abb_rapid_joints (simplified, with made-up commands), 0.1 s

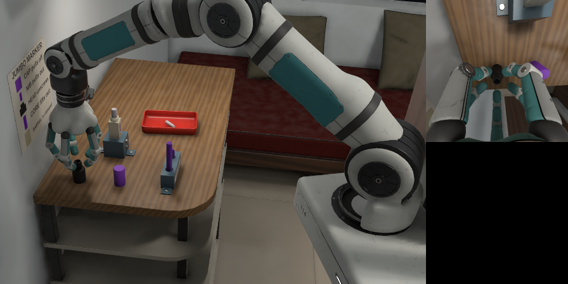R joints 37 49 72 1 59 -141, 588 -395 67, 1 0 -100, -23 97 0, 43, tips 0 -29 147, 28 -9 146, 17 24 146, -17 23 147, -27 -9 147. Torso joints 647. Camera 522 640 813, -20 -80 -57, -98 21 5
MoveAbsJ [37.0,48.9,72.3,0.5,58.6,-140.5], v10, fine, tool0;
g_MoveTo 42.5;
Set_thumb [0.0,-29.2,146.8];
Set_index [27.9,-9.0,146.4];
Set_middle [17.2,23.8,146.2];
Set_ring [-17.2,23.5,146.7];
Set_little [-27.4,-9.1,147.0];
Set_torso [646.9];

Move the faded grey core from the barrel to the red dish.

MoveAbsJ [37.0,46.8,71.7,-0.1,61.5,-138.7], v200, fine, tool0;
g_MoveTo 42.4;
Set_thumb [0.0,-29.9,146.6];
Set_index [28.0,-9.2,146.4];
Set_middle [17.3,24.0,146.2];
Set_ring [-17.1,23.4,146.7];
Set_little [-27.2,-9.2,147.0];
